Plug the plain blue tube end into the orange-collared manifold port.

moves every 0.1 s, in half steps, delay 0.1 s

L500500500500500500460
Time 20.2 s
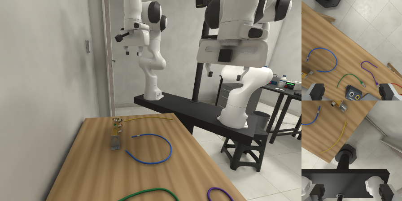C520 R474511452500600500424500565080e504451568 L560524369500600500576500435080e640451457

L497504500500506500460
L493510498500516497460
L485520494500530494460
L477528491501548492473
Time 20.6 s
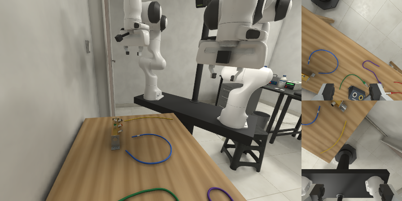C520 R474511452500600500424500565080e504451568 L559526368502600500567499426039e638451455

L471534490499560490500
L470538489499564490500
L470540489499564490500
L470540489499564490500
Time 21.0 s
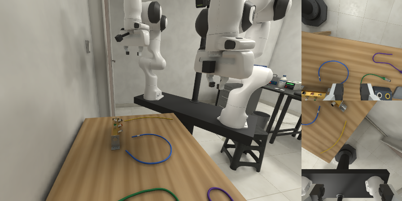C520 R474511452500600500424500565080e504451568 L552534366509600497524495403024e631452448

L468538490499564490500
L470538489499564490500
L468540487497564490500
L468540487497564490500
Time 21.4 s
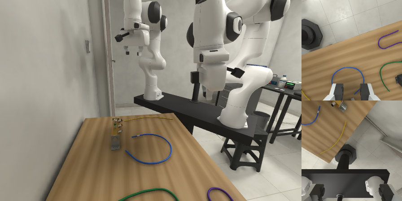C520 R474511452500600500424500565080e504451568 L546542363515598491474495404024e624454443

L467538489496564493500
L468538487495564494500
L468540487494564492500
L467540489492564494500
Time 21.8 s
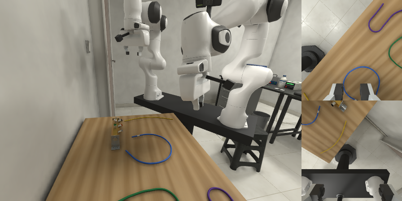C520 R474511452500600500424500565080e504451568 L538551361514597480430495428024e619456439

L467540489492564496500
L468540487492564496500
L467540486490564498500
L466540487490566501500
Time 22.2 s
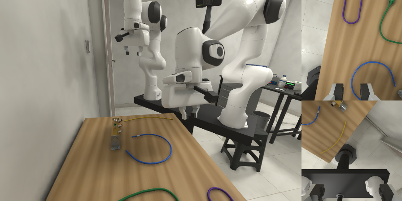C520 R474511452500600500424500565080e504451568 L532559358507595471406496465024e616458436

L467538489490566501500
L467540489490564501500
L466542487488564502500
L466542487490564503500
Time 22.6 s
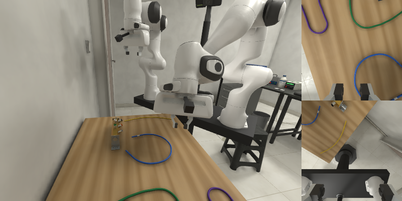C520 R474511452500600500424500565080e504451568 L523568355488592464403496522024e611462429

L466544487490564503500
L466544487488564505500
L467550489490564503500
L467554489491562505500
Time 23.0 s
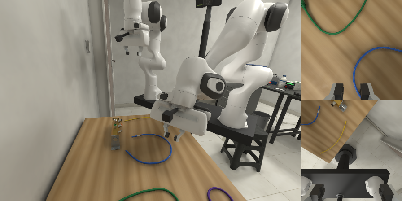C520 R474511452500600500424500565080e504451568 L516577353472590466421498562024e608467421

L470558489492554506500
L477562491495544507500
L482552494497532505500
L489536493500520506500
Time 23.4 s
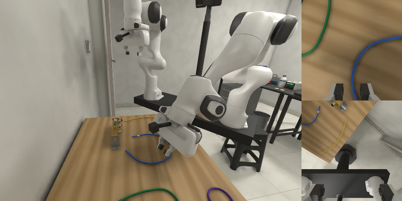C520 R474511452500600500424500565080e504451568 L510591352457587476453501588024e607481404

L493518498501510504500
L499508498
hold
hold
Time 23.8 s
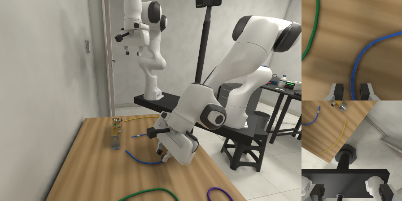C520 R474511452500600500424500565080e504451568 L509593351454586479457500590024e608484401

hold
L500506500
L498514501
L497520503
L497522503
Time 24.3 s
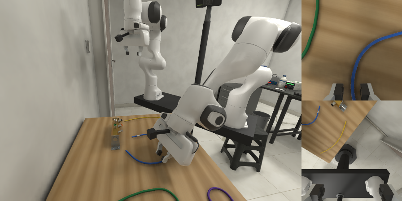C520 R474511452500600500424500565080e504451568 L509595351454586479457499590024e606485401

L500520500
L500518500
L500510500
L498506501499500498476
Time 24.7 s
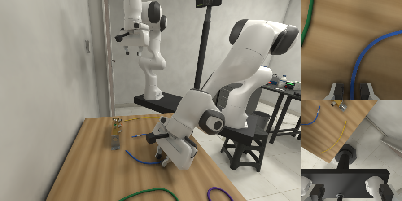C520 R474511452500600500424500565080e504451568 L508599352454586479457499590024e604487400

hold
L502504499500500500500
L502504499
hold
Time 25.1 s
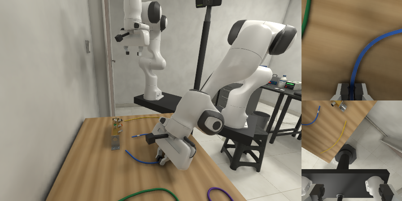C520 R474511452500600500424500565080e504451568 L508599352455586478457500590004e604487401

hold
hold
L504500499500494500500
L508498504500488500500
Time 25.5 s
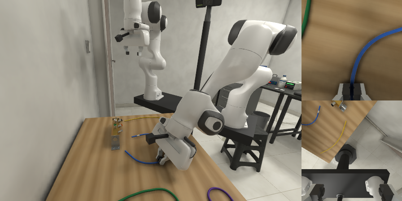C520 R474511452500600500424500565080e504451568 L509599352455586478456500590004e603487401

L512492514500480500500
L514486520499470498500
L515484527499462498500
L514486532499456498500
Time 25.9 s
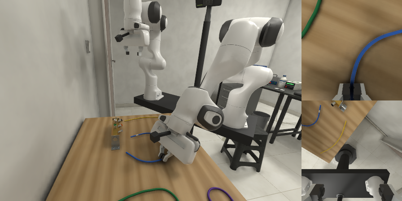C520 R474511452500600500424500565080e504451568 L512598356460587470438499578004e595481414

L516490534499454498500
L512492537497454497500
L512496537497452497500
L509496539499452498500
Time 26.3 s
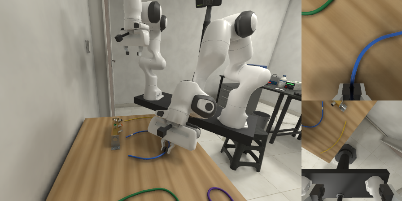C520 R474511452500600500424500565080e504451568 L515596364473587458415499552004e585477435

L506498542499454498500e470502595
L504500541497454497500e477506590
L499500545497454497500e483508582
L500502544499454498500
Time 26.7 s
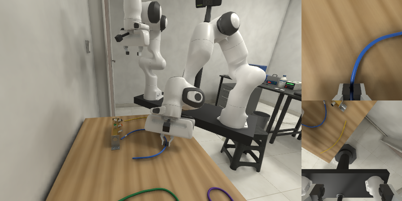C520 R474511452500600500424500565080e504451568 L516596372490587452402499520004e581478453

L500504547499454498500
L497506547499456498500
L495510544499460498500
L495514538499466498500
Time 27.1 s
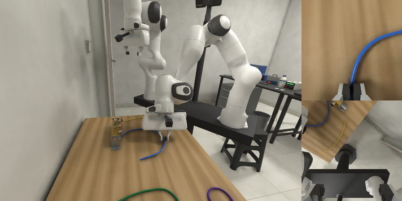C520 R474511452500600500424500565080e504451568 L516597382506587451401499486004e579480464

L496512527499476498500
L496510517500484500500
hold
hold
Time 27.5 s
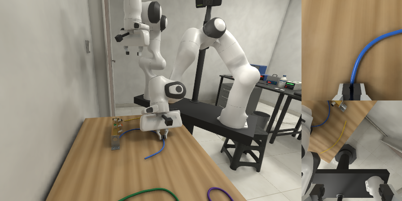C520 R474511452500600500424500565080e504451568 L515599386513587452404499473004e578482467

hold
L500500500502500499519
hold
L500500500500500500500
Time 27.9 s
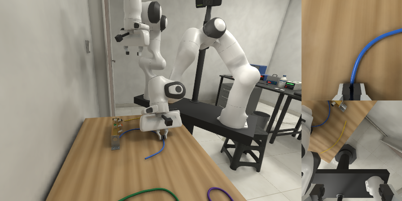C520 R474511452500600500424500565080e504451568 L515599386513587452404500473004e578482467

L500500500
hold
hold
hold
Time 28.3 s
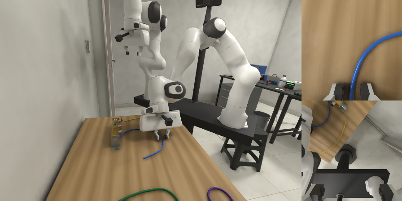C520 R474511452500600500424500565080e504451568 L515599386513587452404500473023e578482467

L500498500
hold
L500498500
L500492500
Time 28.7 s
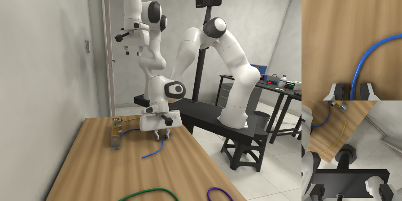C520 R474511452500600500424500565080e504451568 L515599386513587452404500473023e578482467

L500480500
L495472491500512500500
L487472475500534500500
L481480461500550500500
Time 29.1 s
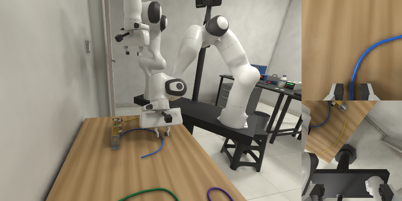C520 R474511452500600500424500565080e504451568 L514594384507587451401500485023e580478465

L478488456500558500500
L478494456500560500500
L478496456501560502500
L477500457501560502500
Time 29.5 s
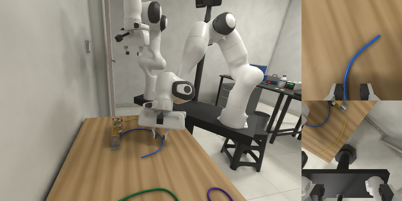C520 R474511452500600500424500565080e504451568 L509592374486587452404501530023e582477452

L477502457501560502500
L478504458501558502500
L480504457503558503500
L482504463503552503500
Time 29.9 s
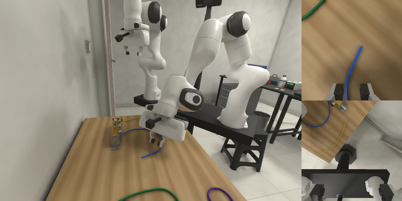C520 R474511452500600500424500565080e504451568 L504593365467587463427501568023e587478430

L486502468503544503500
L486500480503534503500
L491500484503520503500
L495500491501510502500
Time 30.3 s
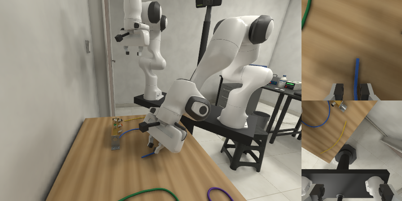C520 R475511452500600500424500565080e504451568 L502593360459587472445501584023e594480416

L497500497501504502500
hold
hold
hold
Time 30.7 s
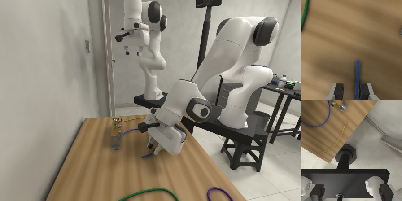C520 R474511452500600500424500565080e504451568 L501593359457587474448500585023e596481413

L495506504500502500500
L491514505500506500500
L485520507500506500500
L487522503500506500500
L490522506
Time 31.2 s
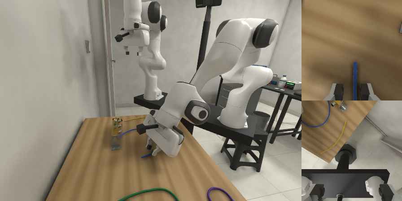C520 R475511452500600500424500565080e504451568 L499596360456587475451500587023e594485411

L497520500
L498512501
L500508500
hold
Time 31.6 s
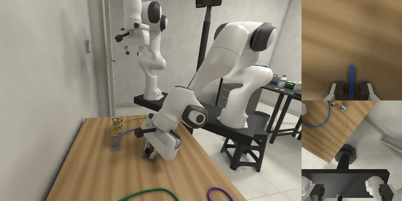C520 R474511452500600500424500565080e504451568 L498599361456587476452500588023e593486410

hold
L500506500500500500477
hold
hold
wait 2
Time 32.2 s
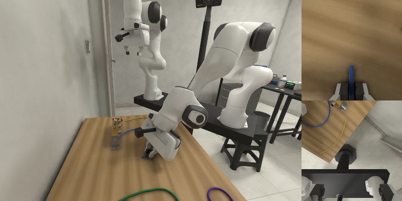C520 R474511452500600500424500565080e504451568 L498599361456586476452500588005e593486411

hold
L501502502
L498494504500502497500
L492482515502504493500
L484464524505506491500e516476507
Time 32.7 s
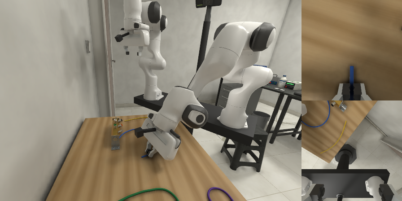C520 R474511452500600500424500565080e504451568 L498599362457587476453501588005e594485411

L477458538506508485500e517474511
L470458551508512478500e513478512
L465464561509514474500
L463464565509516474500
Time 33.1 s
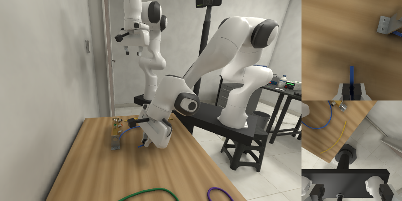C520 R474511452500600500424500565080e504451568 L493591369465592482458502591005e596481413

L465466564509516474500
L465468564511516475500
L465472564511514475500
L465476558509514477500
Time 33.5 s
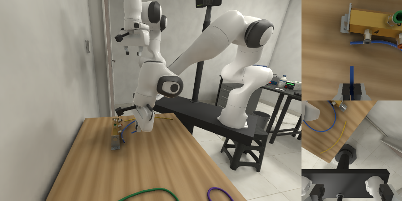C520 R474511452500600500424500565080e504451568 L484583385484599494472502596005e593481416

L467480548506512479500
L471488534504510483500
L477496519504506489500
L482502507503502495500
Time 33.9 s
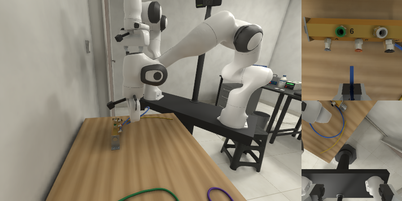C520 R474511452500600500424500565080e504451568 L477580394498600499480500598005e587486418

L489504499
hold
hold
hold
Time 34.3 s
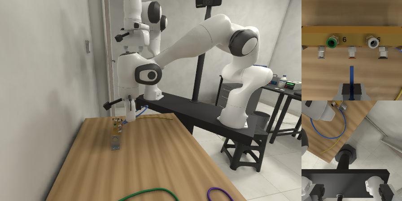C520 R474511452500600500424500565080e504451568 L475581395500600500480500598005e585488418

hold
L497502500
L492502499
L489504499
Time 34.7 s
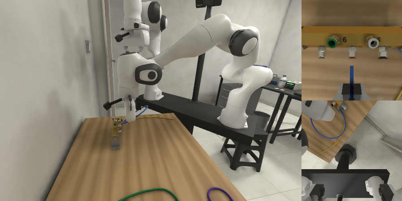C520 R474511452500600500424500565080e504451568 L475581395500600500480500598005e585488418

L489504499
L490506498
L490506498
L490506498
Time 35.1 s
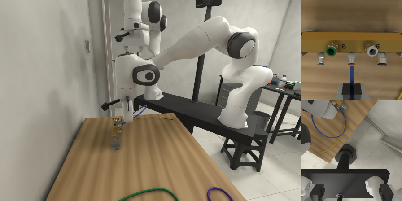C520 R474511452500600500424500565080e504451568 L473582394500600500480500598005e583490418

L489506499
L487506497
L487506497
L487508497
